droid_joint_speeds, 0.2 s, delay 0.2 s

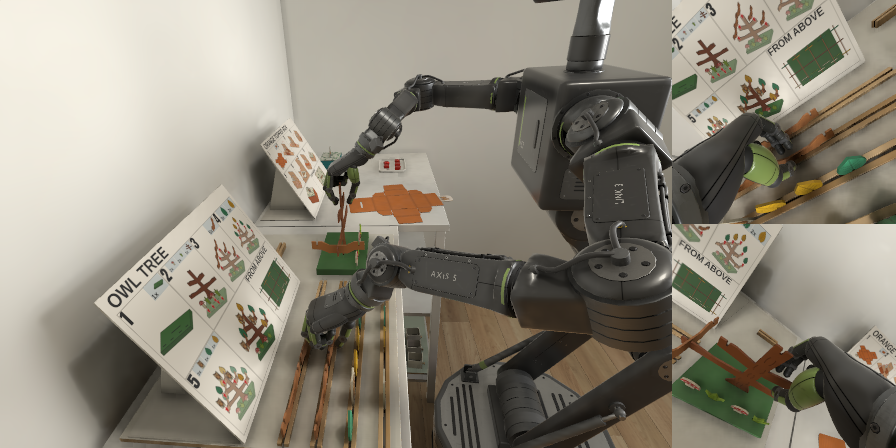R joints 90 29 -95 106 -131 74 -100, 527 -49 160, 5 1 -100, 99 9 5, 20, tips 15 29 125, 24 64 126, 6 65 125, -10 40 66, -21 39 59. L joints 43 72 -64 108 40 -45 57, 488 347 39, 6 -7 -100, -100 -7 -6, 16, tips 15 -31 124, 24 -62 125, 6 -63 125, -10 -40 66, -21 -39 59. Torso joints 444. Base. Camera 339 877 554, 20 -87 -44, -98 -19 -7

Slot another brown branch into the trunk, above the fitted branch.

[0.00, 0.00, 0.00, 0.00, 0.00, 0.00, 0.00, 0.80, 0.000, 0.016, -0.001, 0.001, -0.018, -0.001, 0.000, -0.010, 0.003, 0.000, 0.000, 0.000, 0.000, 0.000, 0.000, -0.01, 0.00, 0.00, 0.00, -0.01, 0.01, 0.01, 0.84, 0.004, -0.012, -0.001, 0.000, 0.010, 0.000, 0.000, 0.014, -0.001, 0.000, 0.000, 0.000, 0.000, 0.000, 0.000, 0.000, 0.000, 0.000, 0.00]
